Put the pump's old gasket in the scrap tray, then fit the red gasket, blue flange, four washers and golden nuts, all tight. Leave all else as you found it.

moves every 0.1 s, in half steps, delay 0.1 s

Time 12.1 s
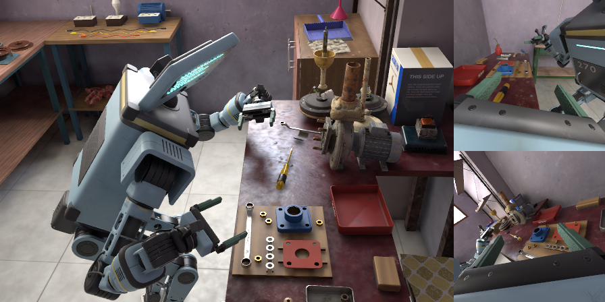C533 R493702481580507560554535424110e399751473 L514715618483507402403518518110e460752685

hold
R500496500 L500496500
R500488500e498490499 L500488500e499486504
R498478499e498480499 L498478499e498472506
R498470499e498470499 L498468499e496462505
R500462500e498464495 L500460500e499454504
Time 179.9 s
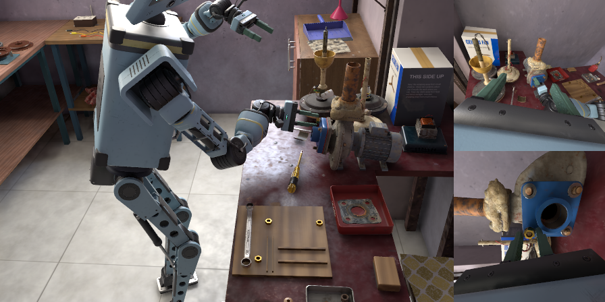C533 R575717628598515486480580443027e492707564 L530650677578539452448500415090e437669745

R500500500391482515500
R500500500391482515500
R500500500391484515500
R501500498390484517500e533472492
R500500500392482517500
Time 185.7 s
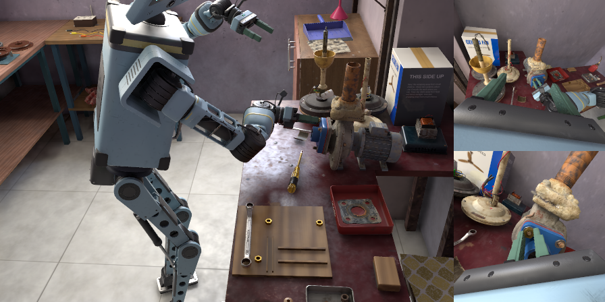C533 R575717627598515486498443418018e503698561 L530650677578539452448500415090e437669745

R502498501605518484500
R500498500608518483500
R501498498610518483500e476520506
R501498498610518483500
R501498498608518483500
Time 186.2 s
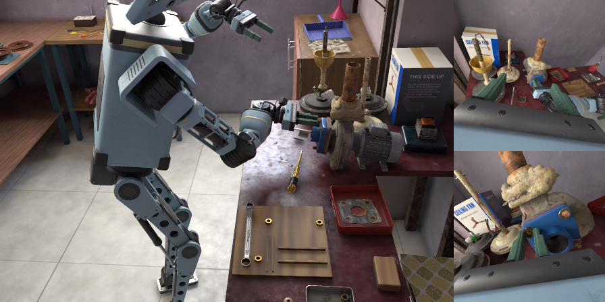C533 R575717628598515487482539410018e496705562 L530650677578539452448500415090e437669745

R501498498607518484500
R501498498609518485500
R501498498609518485500
R501500498609520485500
R501500496609520485500e478512513
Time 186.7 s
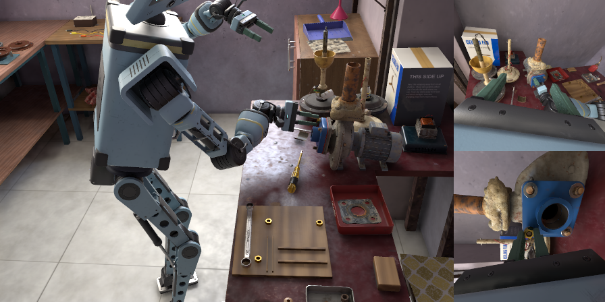C533 R575717628598515487483598489018e487710566 L530650677578539452448500415090e437669745

R501500496605518486500
R501500496596516486500
R501500496568512491500
R501500496534506496510
R501502498493500502509
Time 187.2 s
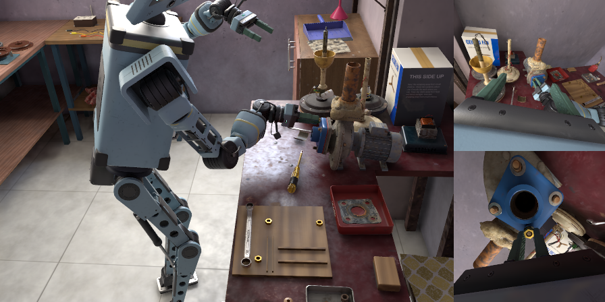C533 R575716628598515487497576565019e482712568 L530650677578539452448500415090e437669745

R498504499459494505500
R497502501427488510500
R499500502403484516500e529486488
R499500502393484516500
R500502500391484515500
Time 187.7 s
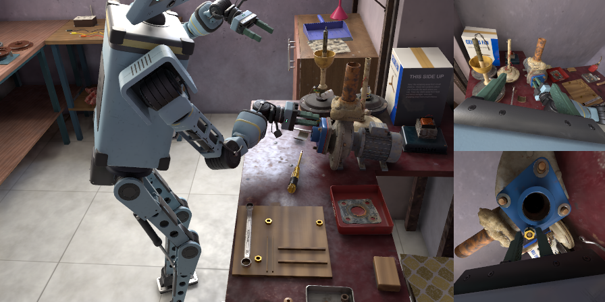C533 R575716628598515486486598512027e488709566 L530650677578539452448500415090e437669745

R500504500390482517500
R500498500390482517500
R500500500390482517500e533480487
R500500500391482515500
R501500498391484515500
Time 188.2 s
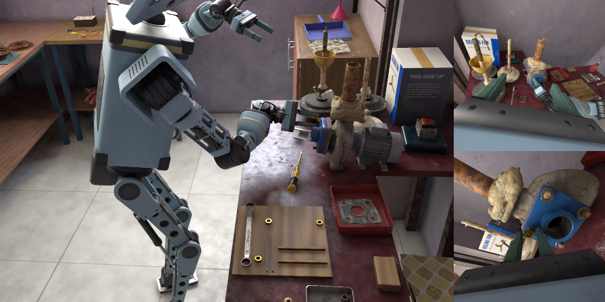C533 R575717628598515486480558421027e495705563 L530650677578539452448500415090e437669745

R500500500391484515500
R500498500390482517500
R501500498392482517500
R500498500395484514500e533470494
R500498500404486514500
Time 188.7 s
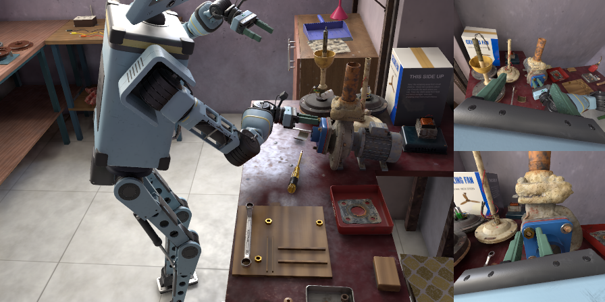C533 R575717627598514486495451413027e503698561 L530650677578539452448500415090e437669745

R500500500431490511500
R500500500463494507487
R500500500503500499500
R500500500539506494500
R500502500573510490500
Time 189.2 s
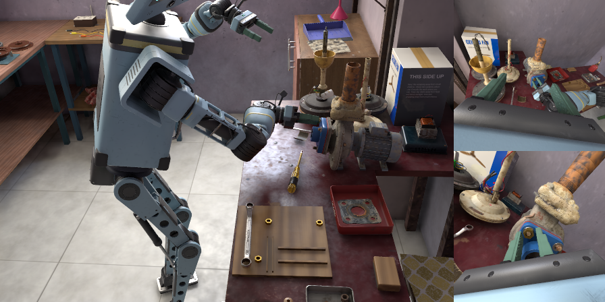C533 R575717627598514486499435424027e505697561 L530650677578539452448500415090e437669745

R502500501596514486500
R499500502607516484500
R499500502610518483500
R500498500607518484500
R500498500607518484500e475518509
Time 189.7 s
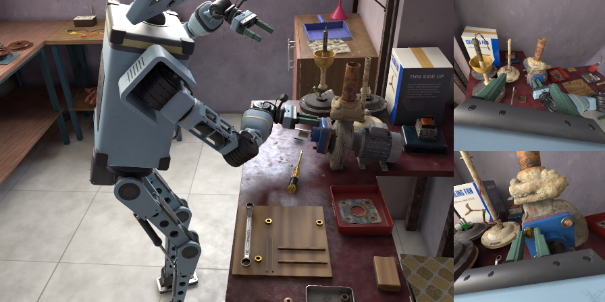C533 R575717628598515487484516403021e497704562 L530650677578539452448500415090e437669745

R500498500609518485493
R501498498610518483500
R499498497610518483500
R499498497609518485500
R499498497609520485500
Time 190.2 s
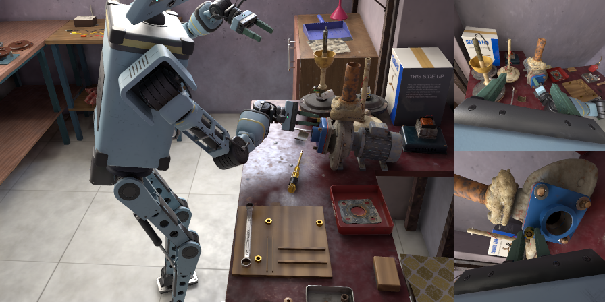C533 R575717628598515487482592466021e489709565 L530650677578539452448500415090e437669745

R499500497609520485500e477510515
R499500497605518486500
R499500497596516486500
R499500497570512491500
R499500497536506495510
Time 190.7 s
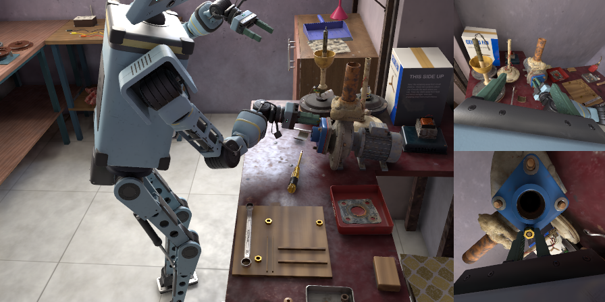C533 R576716628598515487496582557021e483711568 L530650677578539452448500415090e437669745

R499502497488498502506
R498502499449492510500
R500500500418488513500
R502500501400484514500
R500502500393482516500e532486485
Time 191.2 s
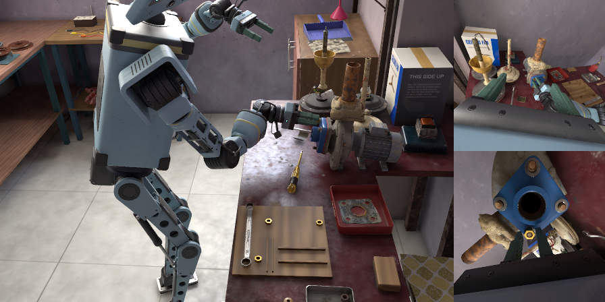C533 R575717628598515486487598515027e486710567 L530650677578539452448500415090e437669745

R500500500390482517500
R500500500390484517500
R500500500391484515500
R500500500391482515500
R500500500390482517500e533478487
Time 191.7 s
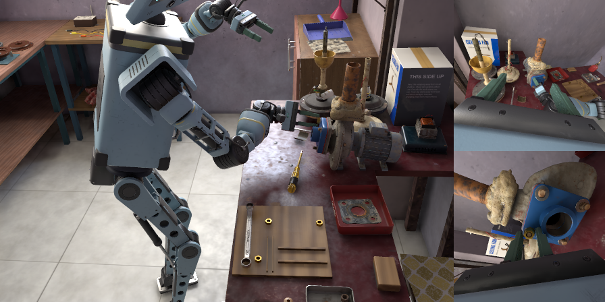C533 R575717628598514486480568430027e494706563 L530650677578539452448500415090e437669745

R500500500390482517500
R500500500390482517500
R501500498393484516500
R500498500393484516500
R500500500395484514500
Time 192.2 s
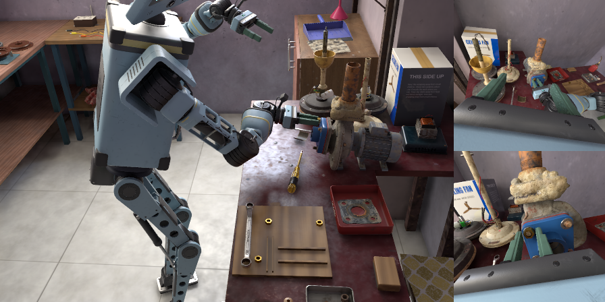C533 R575717627598514486490473404027e502700561 L530650677578539452448500415090e437669745

R501500498404484514500e531472493
R501500498442490509500
R500498500481496505500
R500500500497500501500
R500500500500500500487
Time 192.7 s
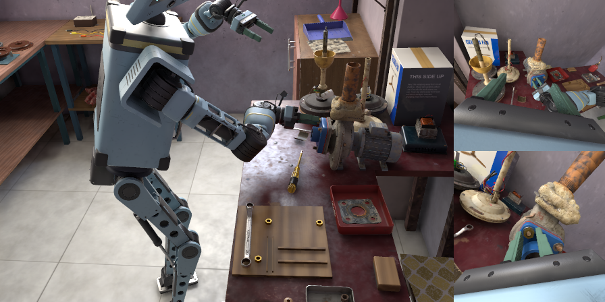C533 R575717627598515487502426433027e506696560 L530650677578539452448500415090e437669745

hold
hold
hold
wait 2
R500498500530506495500
R500498500560510489500
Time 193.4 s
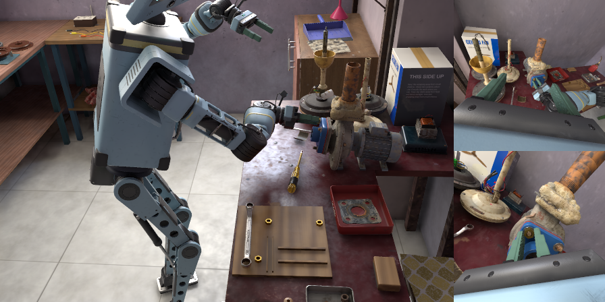C533 R575717627598515487502427431021e505696560 L530650677578539452448500415090e437669745

R500498500585514486500
R500498500600516486500
R500498500607518484500
R500498500610518483500
R500500500610518483500
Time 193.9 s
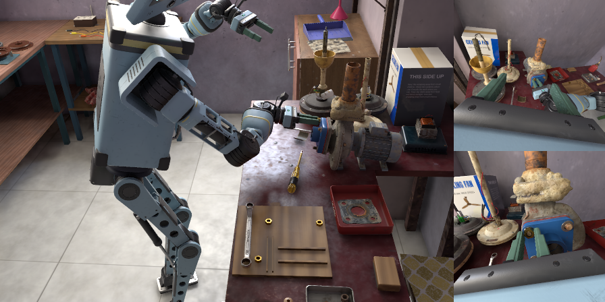C533 R575717628598515487484517403021e498703562 L530650677578539452448500415090e437669745

R500500500609518485500e474518511
R500502500607518484500
R500502500609518485500
R500502500609518485500
R500500500609518485500
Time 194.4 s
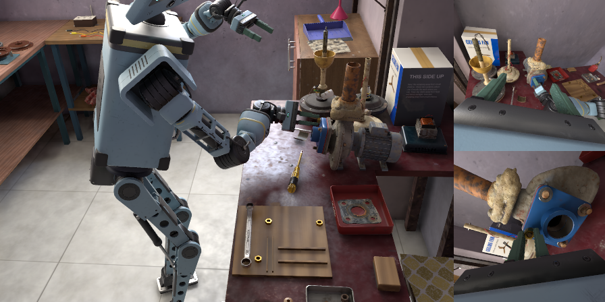C533 R575717628598515486481588457018e490708565 L530650677578539452448500415090e437669745

R500500500607516484500
R500500500600516486500e479510509
R500500500584514490500
R500500500557508492510
R500500500513502499508
